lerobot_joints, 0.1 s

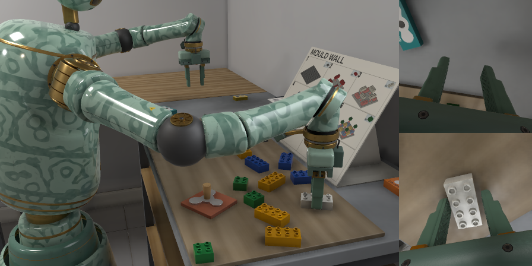R joints 79 64 -53 74 117 -121 -99, 552 -516 30, 0 0 -100, 55 83 -1, 40. L joints 106 49 -80 91 134 -124 -12, 576 284 112, 0 -1 -100, 99 -14 1, 41. Torso joints 186. Base. Camera 63 -1149 459, 32 88 -34, 93 -35 -3
{"right_j1.pos": 78.5, "right_j2.pos": 64.5, "right_j3.pos": -53.4, "right_j4.pos": 74.5, "right_j5.pos": 117.2, "right_j6.pos": -121.2, "right_j7.pos": -99.4, "right_grip.pos": 36, "left_j1.pos": 106.2, "left_j2.pos": 48.5, "left_j3.pos": -79.9, "left_j4.pos": 91.2, "left_j5.pos": 133.8, "left_j6.pos": -124.0, "left_j7.pos": -11.8, "left_grip.pos": 38, "t1.pos": 185.9, "forward.pos": 0.0, "left.pos": 0.0, "turn_left.pos": 0.0}

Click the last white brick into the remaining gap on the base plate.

{"right_j1.pos": 78.6, "right_j2.pos": 64.4, "right_j3.pos": -53.5, "right_j4.pos": 74.4, "right_j5.pos": 117.2, "right_j6.pos": -121.3, "right_j7.pos": -99.4, "right_grip.pos": 1, "left_j1.pos": 106.2, "left_j2.pos": 48.5, "left_j3.pos": -79.9, "left_j4.pos": 91.2, "left_j5.pos": 133.8, "left_j6.pos": -124.0, "left_j7.pos": -11.8, "left_grip.pos": 38, "t1.pos": 185.9, "forward.pos": -0.2, "left.pos": 0.0, "turn_left.pos": 0.0}
